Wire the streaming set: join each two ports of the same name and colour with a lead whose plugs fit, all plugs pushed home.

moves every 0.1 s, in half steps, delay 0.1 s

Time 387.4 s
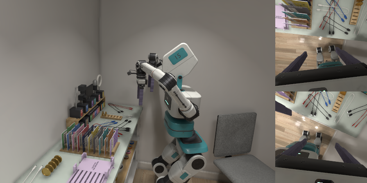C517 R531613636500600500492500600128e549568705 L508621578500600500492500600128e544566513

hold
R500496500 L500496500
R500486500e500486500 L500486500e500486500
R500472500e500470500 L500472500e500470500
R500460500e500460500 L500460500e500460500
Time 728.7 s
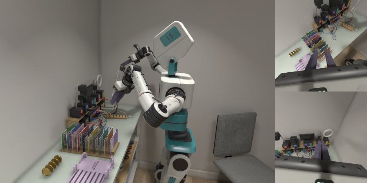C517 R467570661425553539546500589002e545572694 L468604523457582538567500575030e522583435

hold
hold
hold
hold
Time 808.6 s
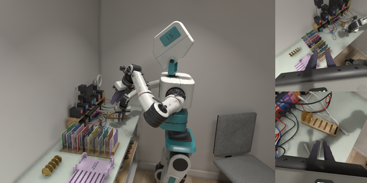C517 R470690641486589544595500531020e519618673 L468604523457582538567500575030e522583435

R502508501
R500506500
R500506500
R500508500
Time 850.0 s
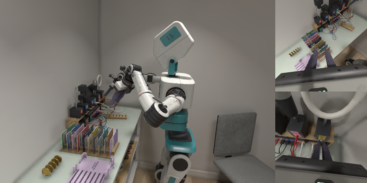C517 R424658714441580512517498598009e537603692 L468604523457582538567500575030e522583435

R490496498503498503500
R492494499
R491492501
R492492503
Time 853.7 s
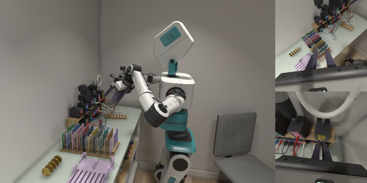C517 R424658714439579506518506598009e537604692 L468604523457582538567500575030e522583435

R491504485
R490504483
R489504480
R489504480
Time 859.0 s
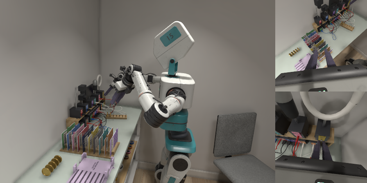C517 R424657714440579509516501599009e537604692 L468604523457582538567500575030e522583435

R498512514
R497514516
R497514516
R500512515
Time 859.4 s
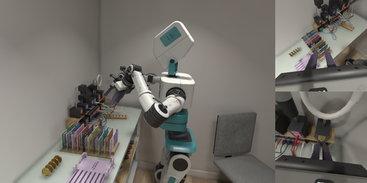C517 R424658714439579508515502599010e537604692 L468604523457582538567500575030e522583435

R500512515
R498510514500504500500
R498508510498504499500
R499506508496504498500
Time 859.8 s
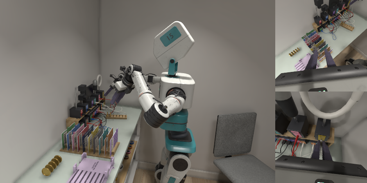C517 R424658714439579507515503599010e538604692 L468604522457582538567500575030e522583435

R498504506496504500500
R497502503496502500500
R497500501497502501500
hold
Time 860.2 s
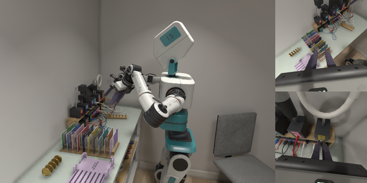C517 R424658714439579505516506599010e537604692 L468604523457582538567500575030e522583435

hold
hold
hold
R495500502
R492498503507502503500
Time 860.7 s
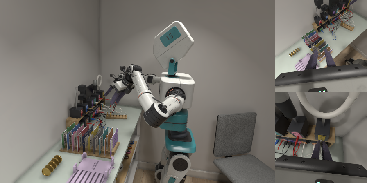C517 R424658714439579505516507598009e537604692 L468604523457582538567500575030e522583435

R489498506513502506500
R486498507511500505500
R483498508
R497502501500500500500
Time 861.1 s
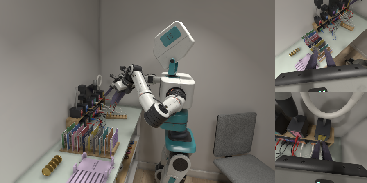C517 R424658714439579509516501599009e538604692 L468604523457582538567500575030e522583435

R498500504501502503500
hold
hold
hold
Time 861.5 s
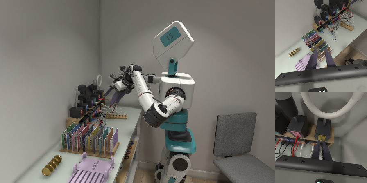C517 R424658714438578510516501599009e539604692 L468604523457582538567500575030e522583435

R497500503
R496500505501502503500
R493498506500502504500
R489496506502502505500
R482494506501502507500
R475490507502500510500
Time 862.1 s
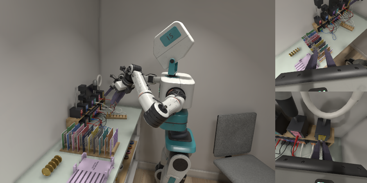C517 R424658714438578510517501599009e539605692 L468604523457582538567500575030e522583435

R469488506
R463486506503502512500
R465488507503502514500
R465486505
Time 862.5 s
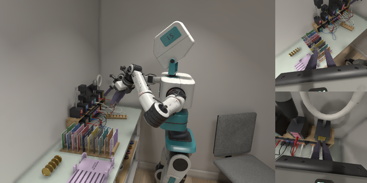C517 R422658714437577510516501599010e537605691 L468604523457582538567500575030e522583435

R475490507502502510500
R487494505503502503500
R498498506502502501500
R505500504501502498500
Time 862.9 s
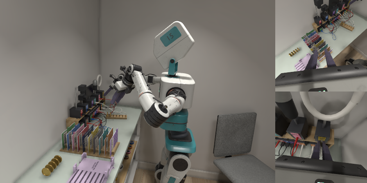C517 R422658714437577510517500599009e538605692 L468604523457582538567500575030e522583435

R505502504
R507502505
hold
hold
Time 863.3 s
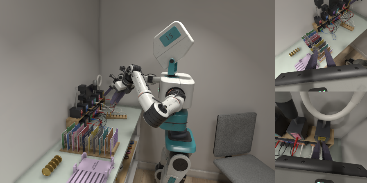C517 R422658714437577511517500599009e538605692 L468604523457582538567500575030e522583435

R504500506501500498510
R502498505500500500506
R507492505
R516482503
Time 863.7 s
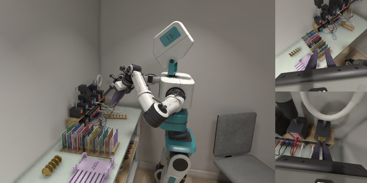C517 R422658714437577510516501599009e538605692 L468604523457582538567500575030e522583435

R534470493501500498500
R552464485500498496500
R573472477499496491500
R586484467499494487527
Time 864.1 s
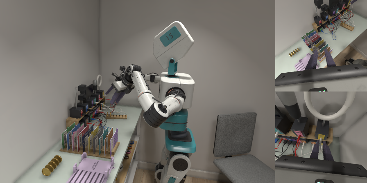C517 R429652713438577510517500599015e545602696 L468604523457582538567500575030e522583435

R593498455496492483500
R594510444495492481540
R589518436497492481540
R583524429498490480537
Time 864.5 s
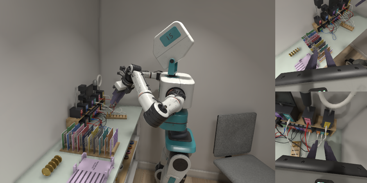C517 R448650704446584507512500599038e560597700 L468604523457582538567500575030e522583435

R574532423496490479500
R564538421496490479500
R554548419498490480500
R545556419500492480500
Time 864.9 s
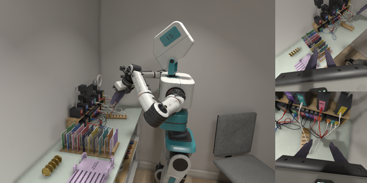C517 R466658686460592502504499600075e566595701 L468604523457582538567500575030e522583435

R534568421500492480500e471518496
R522574429500490480500e457524493
R512580442498492484500
R506582455499494487500
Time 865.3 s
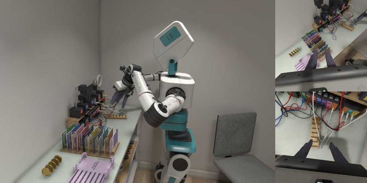C517 R473673669473596500497499600075e558601699 L468604523457582538567500575030e522583435

R504566471
R500544485499498497500
R500520496
R500506500500500500500
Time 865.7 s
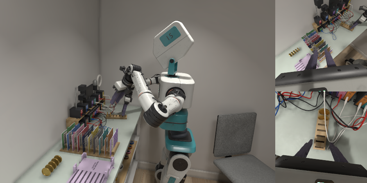C517 R473685664478598499495500600075e554605698 L468604523457582538567500575030e522583435

hold
hold
R502504496501498498492
R504510495499498497500
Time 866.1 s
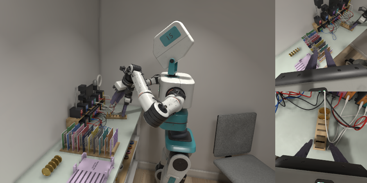C517 R474686664478598499495499600075e554606697 L468604523457582538567500575030e522583435

R503518497
R503524499
R503524499
R502518501
